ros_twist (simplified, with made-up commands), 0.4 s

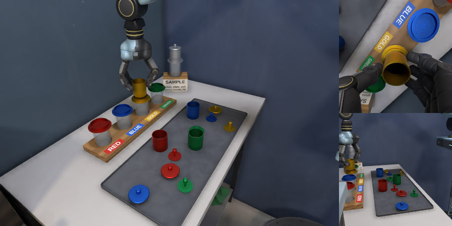R 827 182 165, 1 2 -100, 71 71 2, 50, tips 0 -36 176, 30 30 177, 0 37 178, -30 30 178. Camera 218 680 530, 56 -62 -55, -75 -66 -2

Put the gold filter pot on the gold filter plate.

twist: {linear: {x: -0.001, y: -0.001, z: -0.039}, angular: {x: 0.00, y: 0.00, z: 0.00}}
gripper: {position: 0.035}
thumb: {thumb_x: 0.000, thumb_y: -0.006, thumb_z: 0.000}
index: {index_x: 0.000, index_y: 0.000, index_z: 0.000}
middle: {middle_x: 0.000, middle_y: 0.003, middle_z: 0.002}
ring: {ring_x: 0.000, ring_y: 0.003, ring_z: 0.000}
